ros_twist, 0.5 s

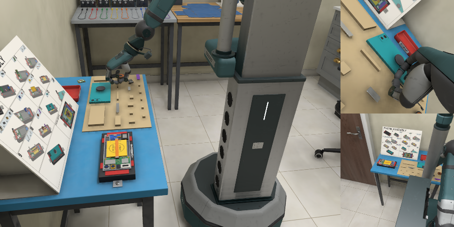R -25 581 27, 5 2 -100, -19 98 1, 0, tips 18 37 106, 19 54 108, 7 44 68. Base. Camera -1090 515 542, 84 -12 -53, -12 -99 3

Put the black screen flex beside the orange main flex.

twist: {linear: {x: 0.000, y: 0.000, z: 0.011}, angular: {x: 0.00, y: 0.00, z: 0.00}}
gripper: {position: 0.000}
thumb: {thumb_x: 0.000, thumb_y: 0.000, thumb_z: 0.000}
index: {index_x: 0.000, index_y: 0.000, index_z: 0.000}
middle: {middle_x: 0.000, middle_y: 0.000, middle_z: 0.000}
cmd_vel: {linear: {x: 0.000, y: 0.000}, angular: {z: 0.000}}
